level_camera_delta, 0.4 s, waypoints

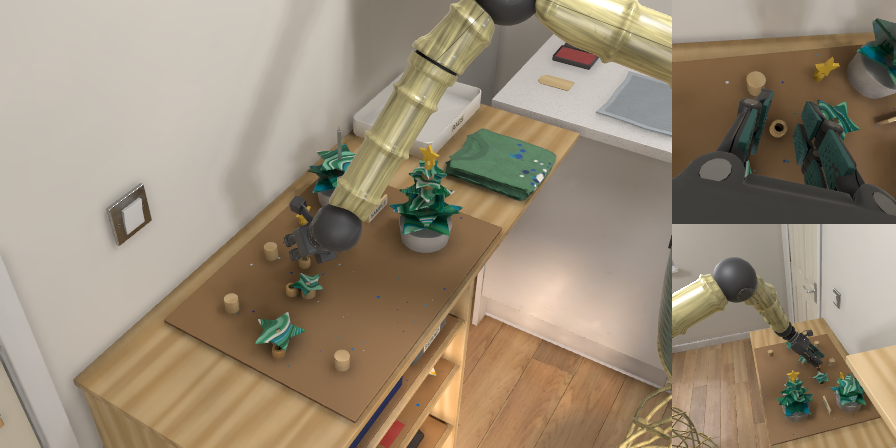R -99 1077 1198, -31 72 62, 89 0 45, 37. Camera 1151, -2 65 76, 100 3 0

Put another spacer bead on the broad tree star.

R497534512
